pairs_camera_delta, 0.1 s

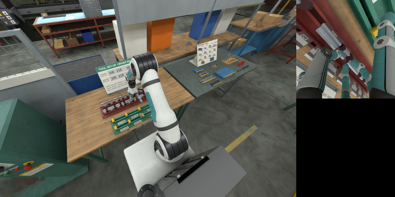R -141 -19 1009, 1 62 79, -88 38 -29, 30, tips 0 -23 147, 109 -36 133, 13 19 146, -13 18 146, -112 -36 130. Camera 877, 0 -61 -79

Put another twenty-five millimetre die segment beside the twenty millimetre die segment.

position x=-1 y=-3 z=+3 rotation rx=+0.3 ry=-0.1 rz=+0.1 grip=-1 thumb thumb_x=+0 thumb_y=+0 thumb_z=+0 index index_x=+4 index_y=-1 index_z=-4 middle middle_x=+0 middle_y=+0 middle_z=+0 ring ring_x=+0 ring_y=+0 ring_z=-1 little little_x=-1 little_y=+0 little_z=-1
